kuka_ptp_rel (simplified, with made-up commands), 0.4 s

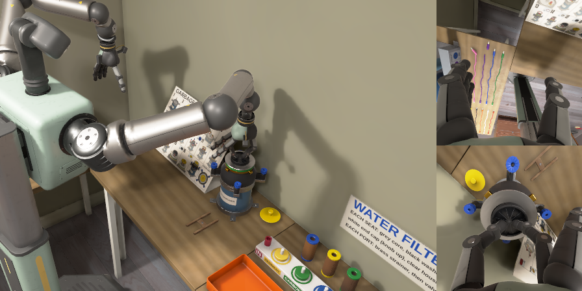R joints 121 45 -128 85 -76 23 -9, 583 -371 253, 0 1 -100, -69 72 1, 9, tips 0 -14 144, 23 101 131, 0 13 146, -23 103 129. L joints 140 41 -125 114 -76 33 -114, 476 236 348, 0 0 -100, 0 -100 0, 126, tips 0 76 145, 23 -74 147, 0 -74 147, -23 -74 147. Torso joints 771. Base. Camera -437 -1033 1201, 64 48 -60, 64 -76 7

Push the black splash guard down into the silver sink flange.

R: PTP_REL {A1 -1.82, A2 0.26, A3 0.04, A4 0.05, A5 1.46, A6 -1.15, A7 0.36}
R: GRIP(10.1)
L: PTP_REL {A1 -0.08, A2 -0.14, A3 -0.04, A4 -0.24, A5 0.01, A6 0.05, A7 -0.12}
